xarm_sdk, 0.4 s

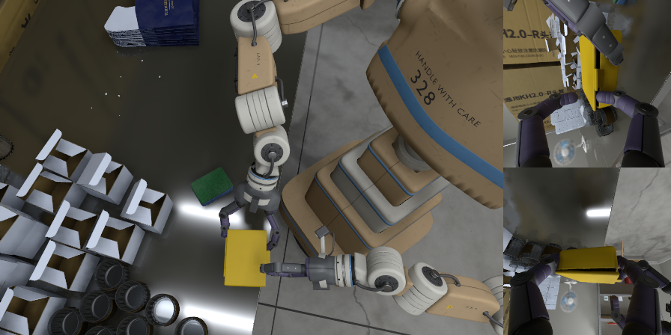R 535 -37 133, 48 40 -78, -63 77 0, 82, tips 0 -49 146, 0 50 146. L 547 39 163, 77 -55 -33, -28 17 -94, 25, tips 0 21 130, 0 -21 131. Camera 622 86 932, -22 -30 -93, -83 55 2
right.set_servo_cartesian([534.8, -36.9, 133.0, 179.9, 38.8, -140.8])
right.set_gripper_position(554)
right.move_thumb(0.0, -48.7, 145.6)
right.move_index(0.0, 50.0, 146.4)
left.set_servo_cartesian([546.6, 38.8, 163.0, -109.1, -1.7, -125.2])
left.set_gripper_position(170)
left.move_thumb(0.0, 21.2, 129.9)
left.move_index(0.0, -20.7, 130.9)

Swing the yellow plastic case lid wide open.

right.set_servo_cartesian([534.5, -36.8, 133.1, 179.9, 38.9, -140.6])
right.set_gripper_position(454)
right.move_thumb(0.0, -20.5, 142.0)
right.move_index(0.0, 0.8, 135.0)
left.set_servo_cartesian([554.0, 33.8, 178.6, -117.8, -1.7, -125.0])
left.move_thumb(0.0, 21.7, 130.2)
left.move_index(0.0, -21.2, 131.0)
